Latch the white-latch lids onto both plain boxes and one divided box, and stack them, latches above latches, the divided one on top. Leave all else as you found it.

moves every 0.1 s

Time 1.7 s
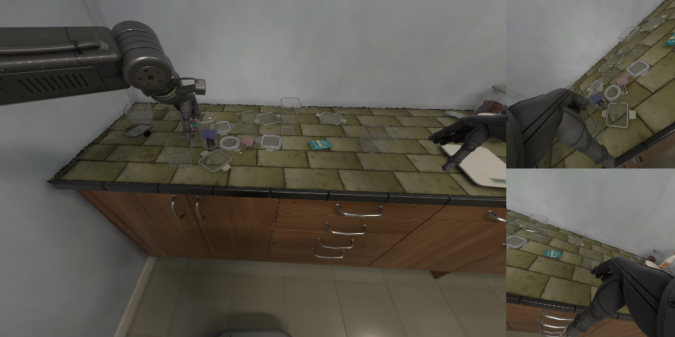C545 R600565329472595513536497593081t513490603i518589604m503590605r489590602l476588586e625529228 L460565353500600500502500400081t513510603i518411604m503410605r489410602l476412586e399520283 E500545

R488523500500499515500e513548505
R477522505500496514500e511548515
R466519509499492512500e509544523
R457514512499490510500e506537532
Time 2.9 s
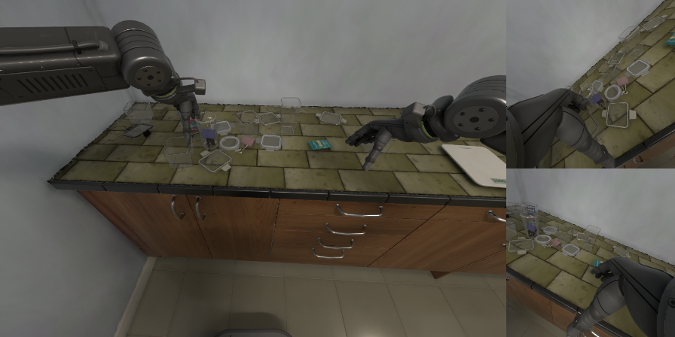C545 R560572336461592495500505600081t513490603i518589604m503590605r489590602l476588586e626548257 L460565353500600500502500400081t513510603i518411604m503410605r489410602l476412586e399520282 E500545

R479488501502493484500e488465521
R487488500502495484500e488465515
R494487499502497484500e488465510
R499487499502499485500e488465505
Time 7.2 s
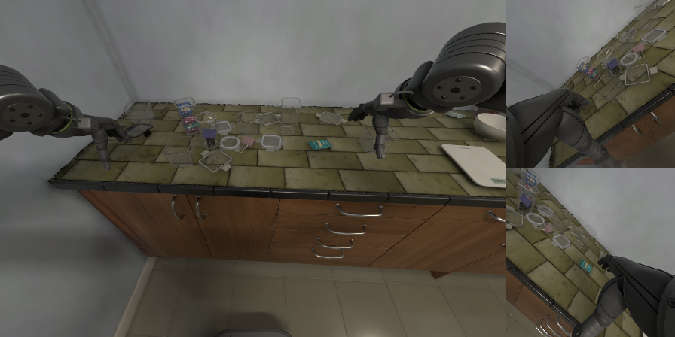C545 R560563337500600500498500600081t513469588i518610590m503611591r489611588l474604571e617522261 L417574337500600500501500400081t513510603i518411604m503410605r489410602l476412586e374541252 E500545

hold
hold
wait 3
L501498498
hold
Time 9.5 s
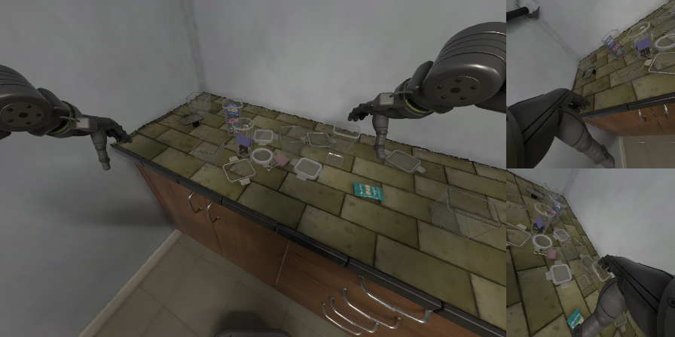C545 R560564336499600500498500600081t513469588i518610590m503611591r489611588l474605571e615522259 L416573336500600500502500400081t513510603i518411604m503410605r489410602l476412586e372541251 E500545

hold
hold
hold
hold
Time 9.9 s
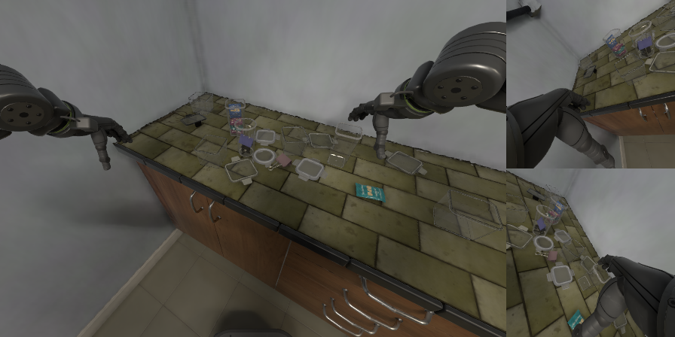C545 R561563337500600500498500600081t513469588i518610590m503611591r489611588l474605571e618522262 L417574336500600500502500400081t513510603i518411604m503410605r489410602l476412586e374541252 E500545

hold
hold
hold
hold
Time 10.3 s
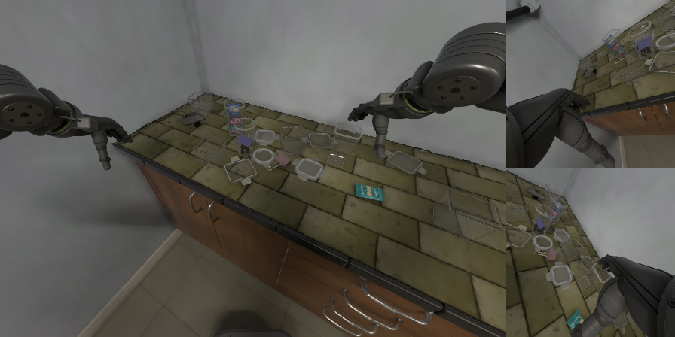C545 R560563337500600500498500600081t513469588i518610590m503611591r489611588l474605571e617522261 L417573336500600500502500400081t513510603i518411604m503410605r489410602l476412586e374541252 E500545

R508503503500503500500t500502503i500497502m500497502r500497503l501499501e503507502
R520509509500506500500t500505504m500498501e505514503
R535516517500511500500t500502502m500498502r500498502
R546521522500515500500t500504503i500498501r500499501
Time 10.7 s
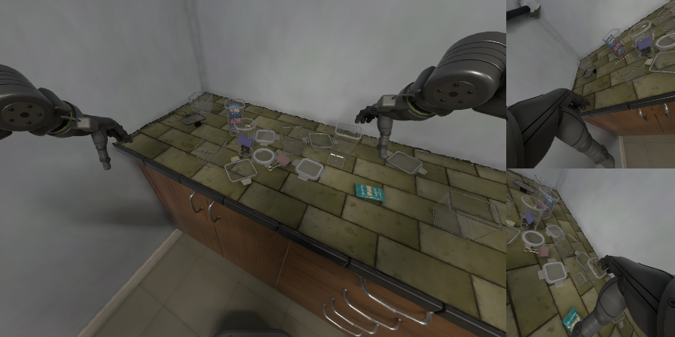C545 R568567341499600500506500600081t513472591i518608591m503608592r489609590l475602574e619525262 L417574336500600500502500400081t513510603i518411604m503410605r489410602l476412586e374541252 E500545

R552524525501518500500t500511507i500494504m500497502
R555525527501519499500t500499500i500500501m500499500e506520504
R556526527501519499500t500505503i500497502m500497501
R556527528501519499500t500493496i500503499m500501500e502519510
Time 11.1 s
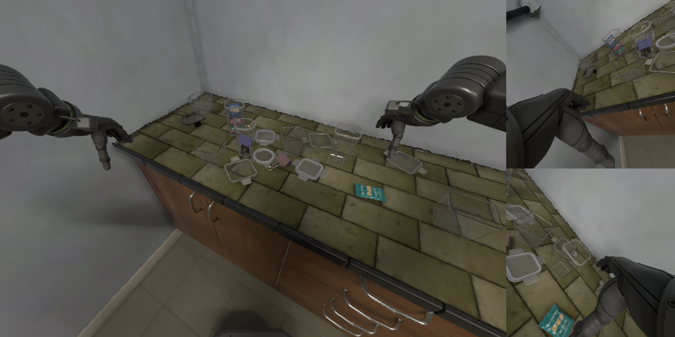C545 R586575351499600500528500596081t513476595i518605594m503606593r489608591l475602573e621532263 L417573336500600500502500400081t513510603i518411604m503410605r489410602l476412586e374541252 E500545

R556527528501519499500t500496497
R556526528501519499500
R556526527501519499500e495512518
R556525527501519499500e493511520
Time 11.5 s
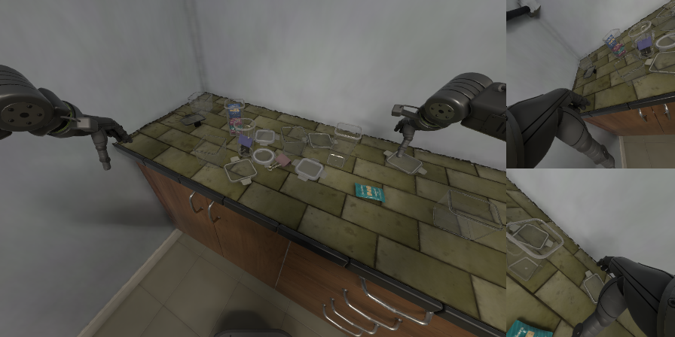C545 R605585360500600500548500587081t513472592i518607593m503608594r489608591l475602573e620537267 L417573336500600500502500400081t513510603i518411604m503410605r489410602l476412586e374541251 E500545

R556526528501518499500
R556526528501518499500
R555526528501519499500
R555526528501519498500
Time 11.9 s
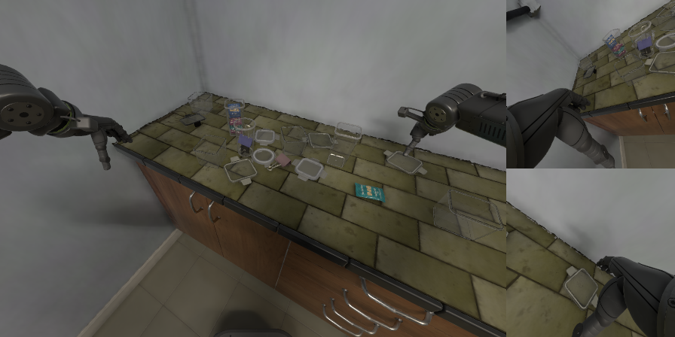C545 R622593369500600500564500577081t513472592i518607593m503608594r489608591l475603573e616540276 L417573336500600500502500400081t513510603i518411604m503410605r489410602l476412586e374541251 E500545

R551527526501518498500
R545528523502515498500
R532526517502511499500
R520522510501507499500
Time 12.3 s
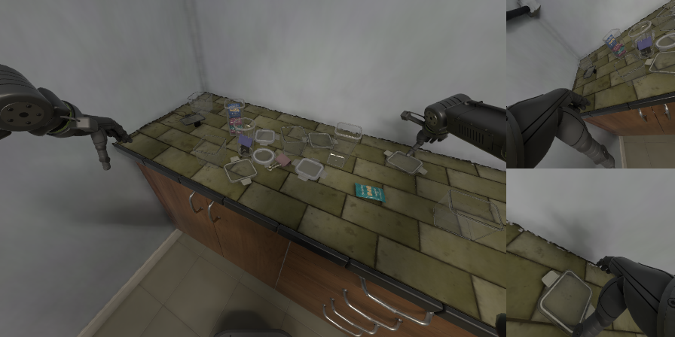C545 R639604378500600500578499563081t513472592i518607593m503608594r489608591l475603573e607547288 L417573336500600500502500400081t513510603i518411604m503410605r489410602l476412586e374541251 E500545

R509514504
hold
R500501500
hold
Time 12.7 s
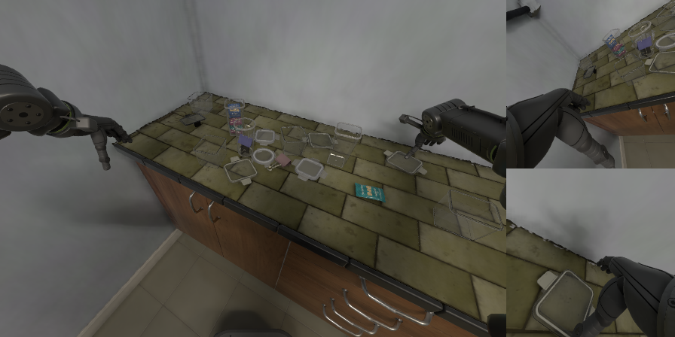C545 R640606379501600500579499561081t513472592i518607593m503608594r489608591l475603573e605550291 L417573336500600500502500400081t513510603i518411604m503410605r489410602l476412586e374541251 E500545

hold
hold
R499506499
R499513500501500500500
R499522500
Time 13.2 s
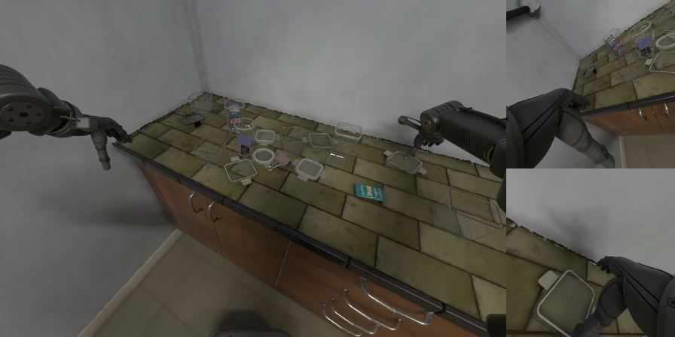C545 R640608379501600501579499561081t513472592i518607593m503608594r489608591l475603573e604551291 L417573336500600500502500400081t513510603i518411604m503410605r489410602l476412586e374541251 E500545

R499526501
R499525500
R499519500
R499510499
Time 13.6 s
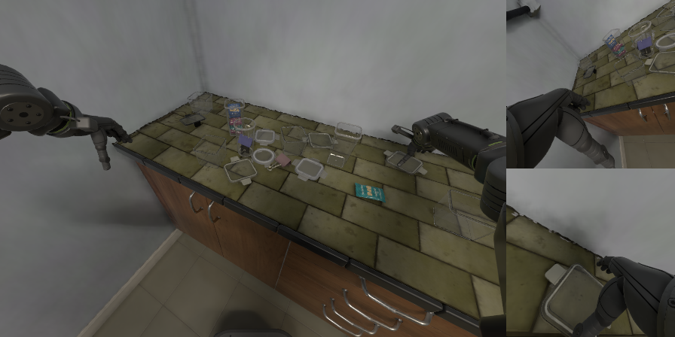C545 R640617380501600501579498561081t513472592i518607593m503608594r489608591l475603573e602556293 L417573336500600500502500400081t513510603i518411604m503410605r489410602l476412586e374541251 E500545

R499504498
hold
hold
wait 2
R500500499
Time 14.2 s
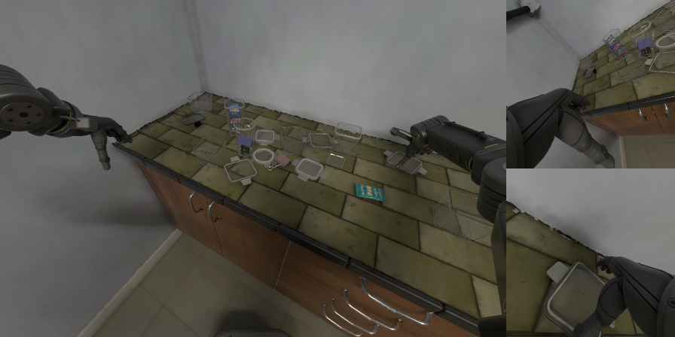C545 R640618380501600501579498561081t513472592i518607593m503608594r489608591l475603573e602557293 L417573336500600500502500400081t513510603i518411604m503410605r489410602l476412586e374541251 E500545

R500502499
R500504498
R500505498
R499506498
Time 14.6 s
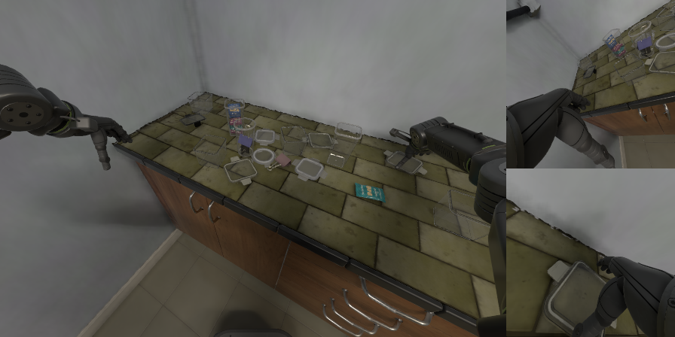C545 R640619380501600501579498561081t513472592i518607593m503608594r489608591l475603573e602558293 L417573336500600500502500400081t513510603i518411604m503410605r489410602l476412586e374541251 E500545

R499506498
R499506498
R499506499
R499506499
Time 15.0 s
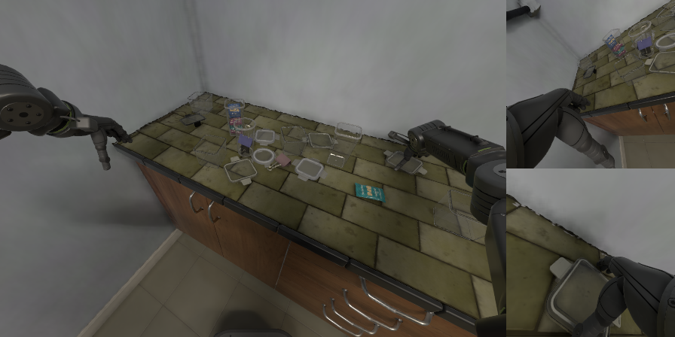C545 R640621380501600501579498561081t513472592i518607593m503608594r489608591l475603573e601559294 L417573336500600500502500400081t513510603i518411604m503410605r489410602l476412586e374541251 E500545

R500506499
R500504498
R499499498
hold
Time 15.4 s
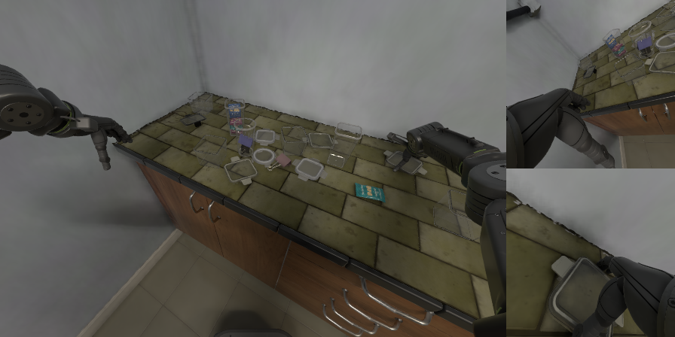C545 R640623380501600501579498561081t513471591i518607593m503608593r489608591l475603573e601560295 L417573336500600500502500400081t513510603i518411604m503410605r489410602l476412586e374541252 E500545

hold
hold
hold
R500499499t500500501
Rt500504504i500493505m500495504r500494504l501496505
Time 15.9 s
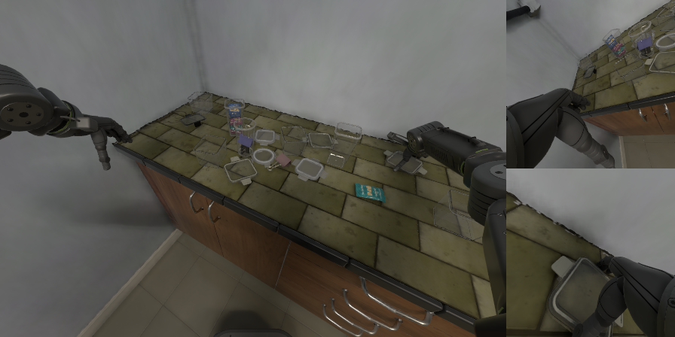C545 R640622380501600501579498561081t513471591i518607593m503608593r489608591l475603573e601560294 L417573336500600500502500400081t513510603i518411604m503410605r489410602l476412586e374541251 E500545

R501498498t500509507i500487509m500490508r500488508l501491509
R501497498500499500500t500512508i500485510m500487509r500487509l501489510
R501498498t500511507i500491506m500485509r500488508l500490508
R501499498t500503502i500495502m500497500r500497502l500496502
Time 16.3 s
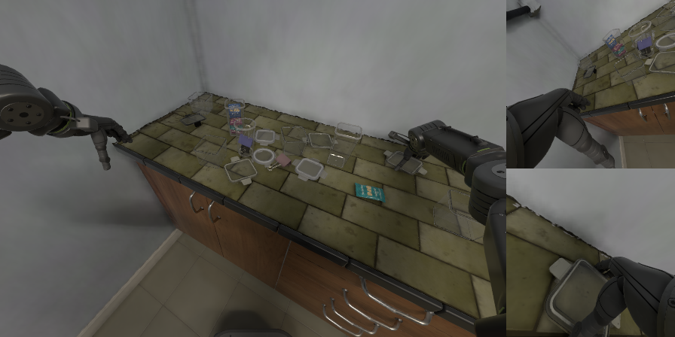C545 R641621380502600502579498562081t513476596i518599599m503602600r489597599l476592583e602559294 L417573336500600500502500400081t513510603i518411604m503410605r489410602l476412586e374541252 E500545

R500501498t500502500i500493502r500497501
Ri500493502
Ri500495501m500499499
Ri500495502m500499500
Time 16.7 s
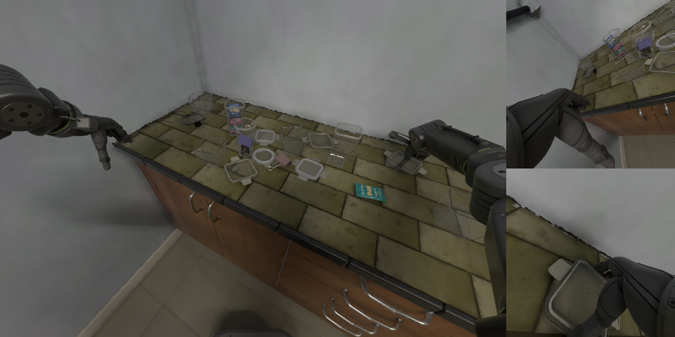C545 R641621380502600502578498562081t514477596i518599600m503600598r489596599l477589585e602559294 L417573336500600500502500400081t513510603i518411604m503410605r489410602l476412586e374541252 E500545

Rt498501500
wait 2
R497491496500495500500
R494480494500489500500
R488468489500478500500
